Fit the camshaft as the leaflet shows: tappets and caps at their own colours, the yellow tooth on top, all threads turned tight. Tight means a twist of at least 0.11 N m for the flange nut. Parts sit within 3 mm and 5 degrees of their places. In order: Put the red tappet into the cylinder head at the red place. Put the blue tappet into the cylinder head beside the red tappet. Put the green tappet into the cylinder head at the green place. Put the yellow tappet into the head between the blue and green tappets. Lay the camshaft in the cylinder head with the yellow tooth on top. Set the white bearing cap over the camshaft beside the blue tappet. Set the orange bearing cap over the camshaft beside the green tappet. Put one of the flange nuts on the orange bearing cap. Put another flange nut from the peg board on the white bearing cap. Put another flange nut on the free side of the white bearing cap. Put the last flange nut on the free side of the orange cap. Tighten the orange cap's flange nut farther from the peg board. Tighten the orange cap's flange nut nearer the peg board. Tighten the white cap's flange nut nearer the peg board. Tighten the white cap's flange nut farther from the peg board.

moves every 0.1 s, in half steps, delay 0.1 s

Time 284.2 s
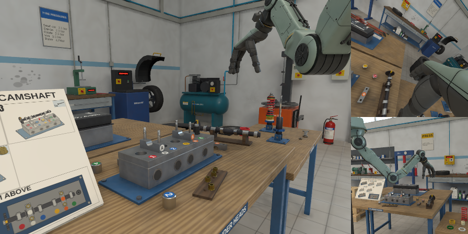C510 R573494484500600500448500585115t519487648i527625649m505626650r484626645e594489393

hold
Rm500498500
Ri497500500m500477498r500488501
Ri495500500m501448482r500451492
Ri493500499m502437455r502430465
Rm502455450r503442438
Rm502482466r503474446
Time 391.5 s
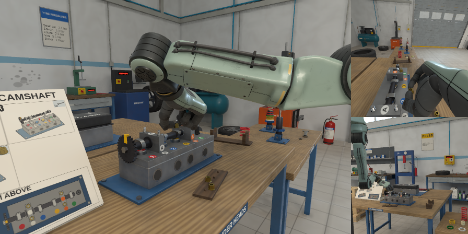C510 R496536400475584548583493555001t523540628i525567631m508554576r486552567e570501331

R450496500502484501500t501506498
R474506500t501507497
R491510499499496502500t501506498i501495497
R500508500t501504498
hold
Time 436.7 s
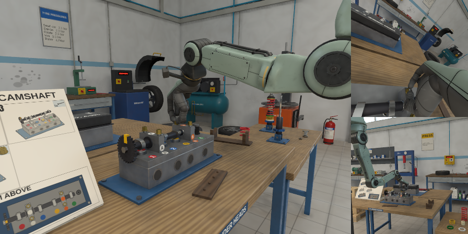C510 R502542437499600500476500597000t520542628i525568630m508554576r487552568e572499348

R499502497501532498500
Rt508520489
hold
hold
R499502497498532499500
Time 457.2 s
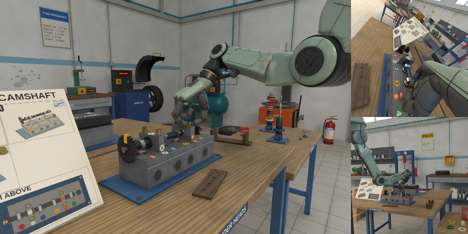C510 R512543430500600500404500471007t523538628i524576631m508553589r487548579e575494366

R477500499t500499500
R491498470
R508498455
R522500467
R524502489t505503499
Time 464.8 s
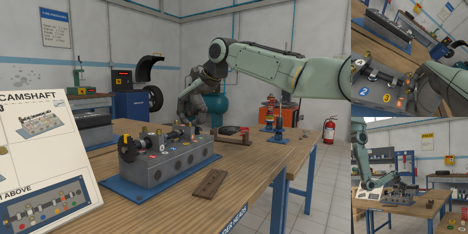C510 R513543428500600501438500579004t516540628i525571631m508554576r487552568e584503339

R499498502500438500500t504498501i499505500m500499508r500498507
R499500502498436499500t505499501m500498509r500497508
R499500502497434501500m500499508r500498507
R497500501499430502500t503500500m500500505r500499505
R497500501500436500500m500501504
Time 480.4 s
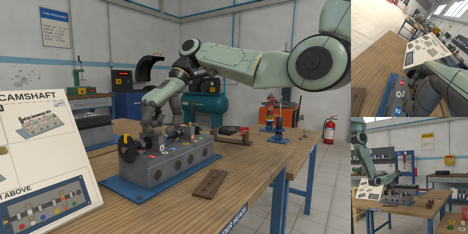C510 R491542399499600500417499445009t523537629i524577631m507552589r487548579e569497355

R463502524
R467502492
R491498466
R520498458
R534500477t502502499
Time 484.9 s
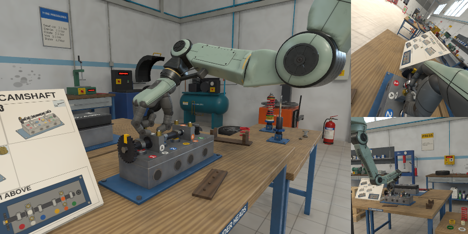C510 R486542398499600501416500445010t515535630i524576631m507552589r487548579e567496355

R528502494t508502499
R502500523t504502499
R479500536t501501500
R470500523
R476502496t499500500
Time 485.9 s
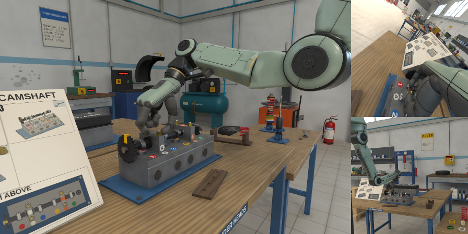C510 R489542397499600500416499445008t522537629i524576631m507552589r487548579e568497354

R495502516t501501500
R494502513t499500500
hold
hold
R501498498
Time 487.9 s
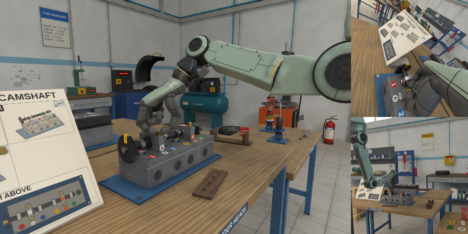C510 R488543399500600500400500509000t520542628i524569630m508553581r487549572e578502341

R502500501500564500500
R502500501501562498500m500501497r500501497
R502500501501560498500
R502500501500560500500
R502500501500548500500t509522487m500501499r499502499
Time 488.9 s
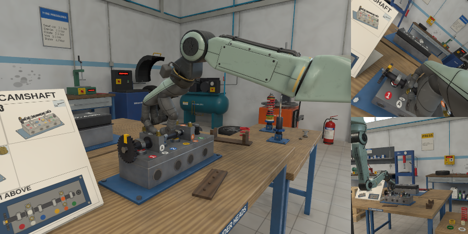C510 R489542399500600501434499575001t515542628i526569631m508554576r486552567e583503333

R504502501498556499500
R505502503501536498500
hold
R507502504498504499500
hold
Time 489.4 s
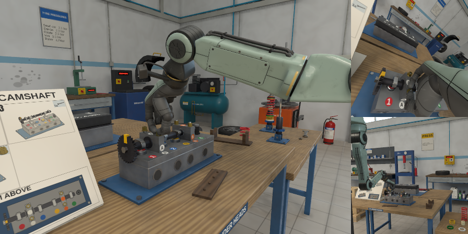C510 R488542398499600501457499590001t519542629i526569632m508554576r486552567e580503333

hold
R507502504498498499500t508518490i502484489
R507502504498496499500t503506497i501494497
R507502504498494499500t499500500i499500500
R507502504498490499500t499499500i499501500
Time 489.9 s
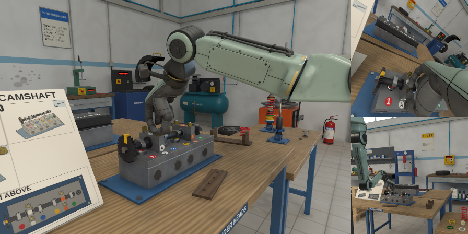C510 R488542399500600501454499589001t520541629i526569632m508554576r486552567e580503333

R507502504498484499500t499499500i499502500
R503504502500476500500t499499500
R500502500500462500500t499497500i500503500
R499502502498450499500t501494500i499507499m500499504r500498503
R497500501500442500500t503496500m500498508r501497507
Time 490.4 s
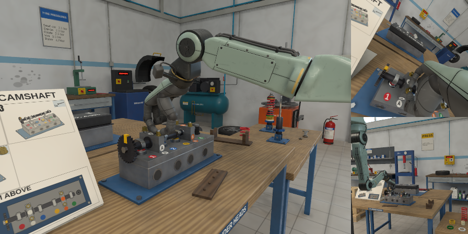C510 R489543399501600500430500572008t519537629i525574631m508554577r486552568e583503333

R497500501499440502500t503499500i499503499m500498509r501497508
R499500502499440502500t502502500i499501500m500500507r500499507
R499500502500440500500i499499500m500500505r500500505
R497500501500438500500m500500504r500500503
R498500499498452499500
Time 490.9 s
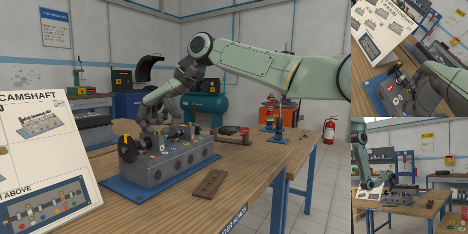C510 R489543399500600501402499521008t522537629i523576631m508552588r486549579e580502339

R500500500498478499500r500500501
hold
R503500499500500500500
hold
R500500500
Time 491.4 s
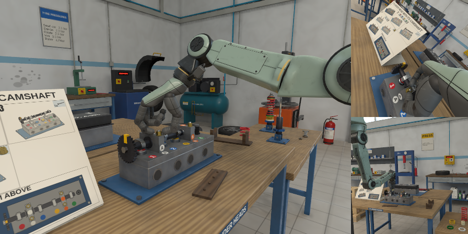C510 R489543399500600500401500511008t522537629i523576631m508552589r486549579e579502341

Rt500502500i500496500
Rt501504500i501495500
R500500500500502500500i501495500
R500500500500504500500t500499500i500495500
R500498500500506500500t500497500i500495500
R500500500500506500500t500499499i500499499
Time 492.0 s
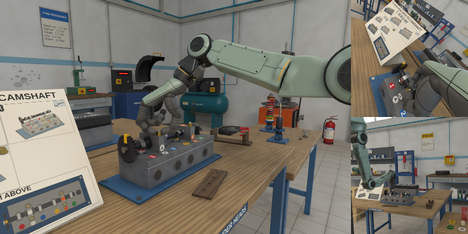C510 R489542399500600500401500513003t522539629i524570631m508552589r486549579e579502340

R500500500500510500500t501509496i502492495m500500498r500500498
R503500499500518500500t502518491i503485490m500499496r500500496
R503500499500530500500t503522489i504481488
R501498498500546500500m500500496r500500497
R502498497500556500500t503521489i503480487m500500496r500500497
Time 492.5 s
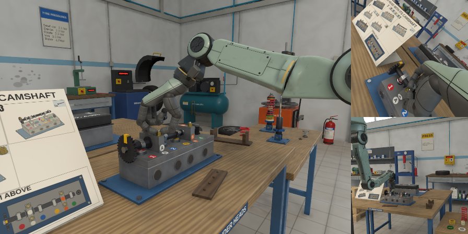C510 R489543399500600500406500533000t521541628i526568630m508551586r487549576e581503336

R503500499502560501500i504479487m500500496r500500497
R504500501500560500500i504479486m500500496r500501497
R504500501500560500500t508522488m500500496r500501497
R506502502500560500500
R506502502500562500500t511522488m500501497r500501497
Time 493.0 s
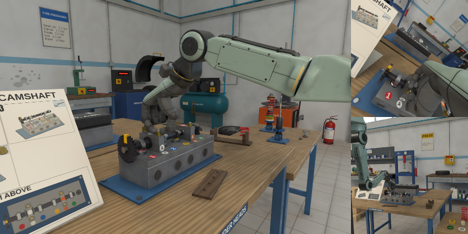C510 R488542399499600500438499578000t515542628i526568631m508552579r486550571e582503332

R506502502499562497500
R508502503499542497500
Rm500502499r500501499
R509502504498504499500
hold
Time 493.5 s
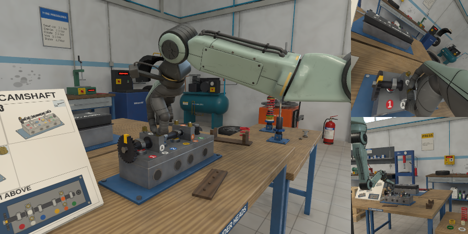C510 R488542398499600501469499595000t518542628i526568631m508554576r486551568e578503333

Rt509519490i503482488
Rt504508497i501492496
Rt499500500i501500500
Rt498499500i501501500
Ri500502500
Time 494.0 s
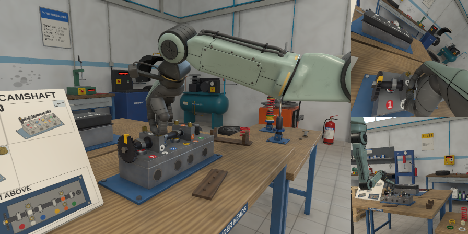C510 R488542399499600500470499595001t519541629i526568631m508554576r486552568e578503333

Rt499499500i499502500
Rt499498500i499502500
R500500500t501494500i499507499m500499503r500499502
Rt503494500i499506499m500499506r500498506
Rt504498500i499504500m500500507r500499506
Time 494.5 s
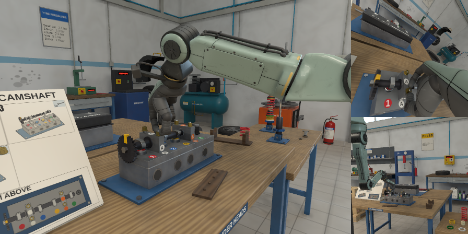C510 R490542399500600500470500595009t518536629i525574631m508554578r486551569e578503333

Rt503502500i499500500m500500507r500499507
Rm500499506r500499506
Rm500499505
R500492500500488500500
R500484500500472500500m500500502r500500501
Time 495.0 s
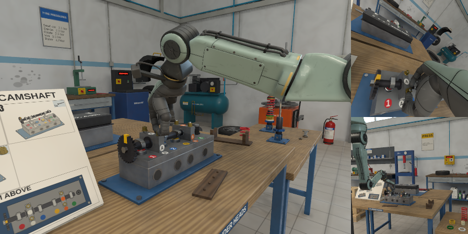C510 R489542399500600500468500595008t522537629i524576631m508553588r487549579e579503333

R500476500500466500500
R499470502500464500500
R489476510500464500500
R478486519500464500500
R467496529500464500500
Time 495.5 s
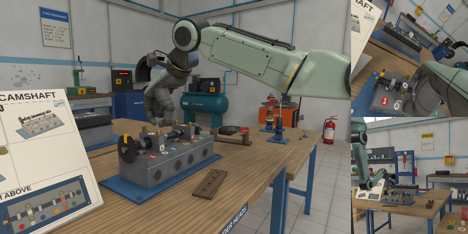C510 R488536400500600500439500579008t522537629i524576631m508553589r487549579e579503335

R458498535500464500500
R462500532500464500500
R468498527499464502500
R483498515499456502500
R494498506502448501500
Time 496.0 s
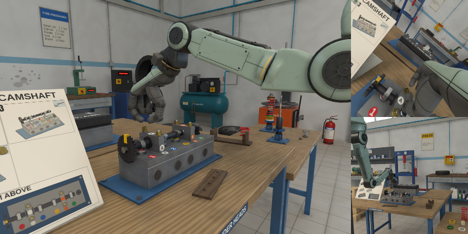C510 R478535408500600500415500552008t522537629i524576631m508553589r487549579e570500345

R499500502502442501500
R500500500500440500500
R498500499498440499500
R497502501498442499500
R499506502499450502500
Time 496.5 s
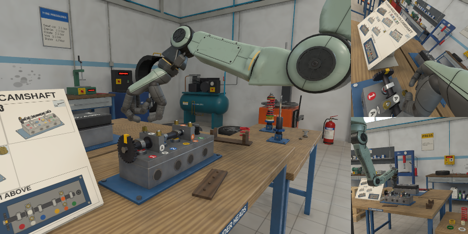C510 R477535408500600501400500499008t522537629i524576631m508553589r487549579e565496355

R500512500499458502500
R501516498500462500500
R500520500500464500500
R498520499500466500500
R498516499498466499500
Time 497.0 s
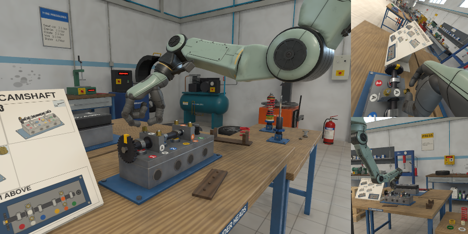C510 R477540408499600500408499460008t522537629i524576631m508553589r487549579e560491362

R500510500498476499500
R500502500500492500500
R501500498
hold
hold
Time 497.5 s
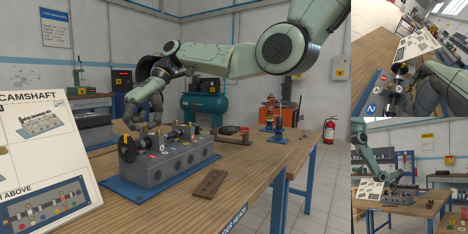C510 R477541408499600500415499448008t522537629i524576631m508553589r487549579e558489365

R504500493
R511500483
R518502488
R519500503
R503500524
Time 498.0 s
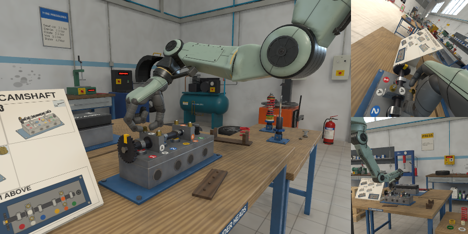C510 R480542406499600500415500448008t522537629i524576631m508553589r487549579e561491363

R482500538
R467500529
R464502500
R485502471
R511498457
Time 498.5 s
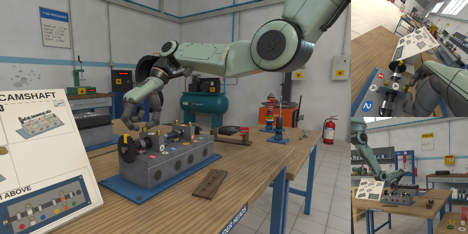C510 R474542410500600499415500448008t522537629i524576631m508553589r487549579e556488366

R533498471
R537500498t504503498
R515502529t502502499
R486502543
R467500529
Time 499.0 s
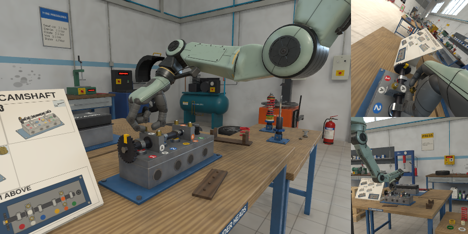C510 R479542408499600500415499448009t523537628i524577631m508553589r487549579e558489366

R464502500
R487500470
R512496456
R531500470t501502500
R537500498t503504498
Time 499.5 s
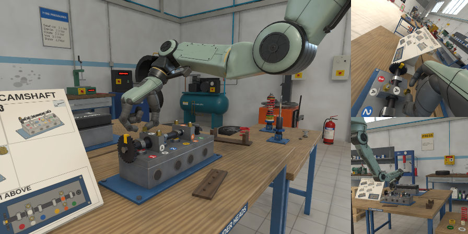C510 R477542406500600500415500448011t521534630i524576631m508553589r487549579e559491363

R515500529t501502499
R486502543
R469502530
R465502499
R485500468
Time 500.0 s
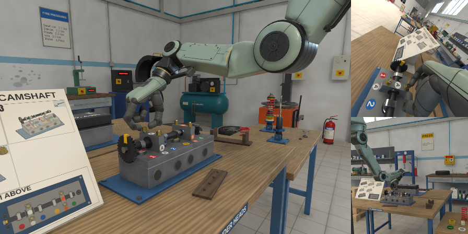C510 R475542411500600499415499448008t523538628i524576631m508553589r487549579e556487367

R512496456
R533500471
R536502500
R515500529
R487502542
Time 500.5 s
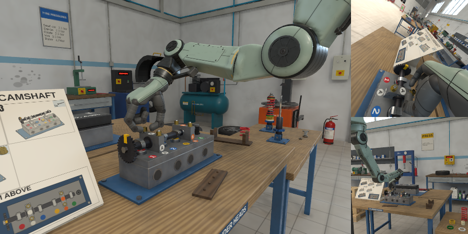C510 R480542407499600500415499448008t522537629i524576631m508553589r487549579e560490364

R467500529
R464502500
R485500471
R512498456
R531498470
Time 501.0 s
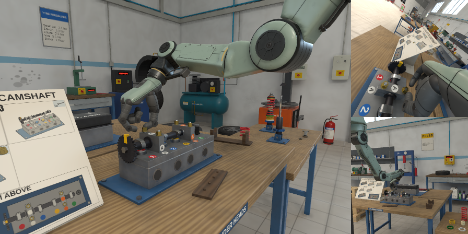C510 R475542408500600500415500448011t520535630i524576630m508553589r487549579e558490364

R537500498
R515502529
R487502542
R469500530
R464502500
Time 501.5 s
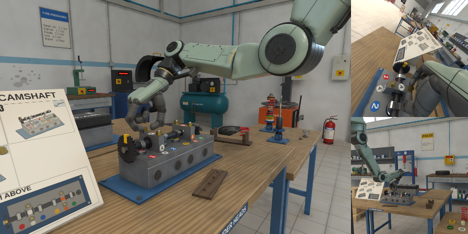C510 R477542411499600500415499448008t523537628i524577631m508553589r487549579e557488367

R485500468
R512496456
R533500471
R537502498
R515500529
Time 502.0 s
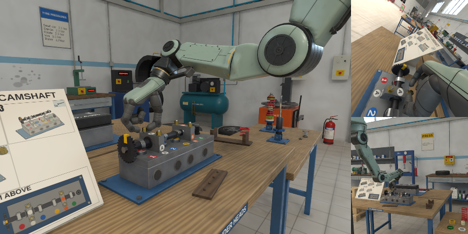C510 R479542406499600500415499448009t522537629i524576631m508553589r487549579e560491363

R486502543
R467500529
R465502499
R487500470
R514496457
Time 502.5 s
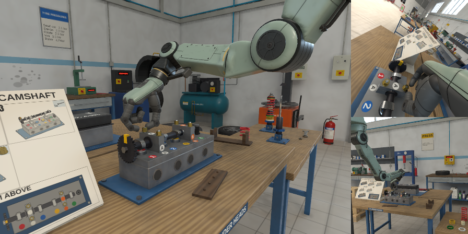C510 R474542410500600500415500448008t522537629i524576630m508553589r487549579e556488366

R531498470
R534502499
R515502529
R487502542
R469500530
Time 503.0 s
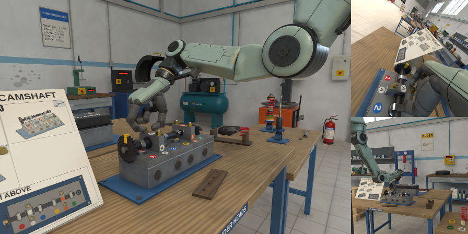C510 R479542408499600500415499448009t523537629i524577631m508553589r487549579e558489366

R465502499
R485500468
R512496456
R533498471
R537502498
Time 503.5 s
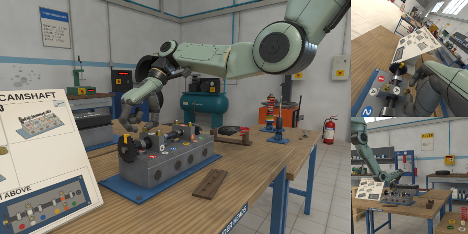C510 R477542406500600500415500448011t520534630i524576631m508553589r487549579e559491363

R515502529
R486502543
R467500529
R465502499
R487500470
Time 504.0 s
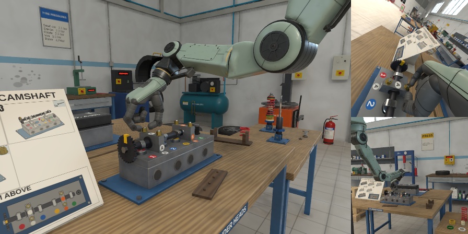C510 R475542411500600499415499448008t523537628i524576631m508553589r487549579e556487367

R514496457
R533498471
R536500500
R515502529
R484502542
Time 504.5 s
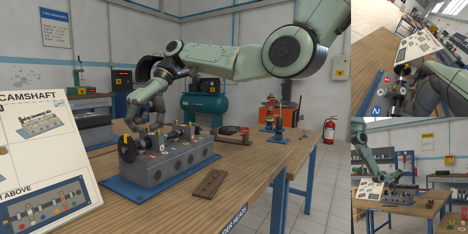C510 R480542407499600500415499448008t522537629i524576631m508553589r487549579e560491364

R467500529
R464502500
R476502486
hold
hold
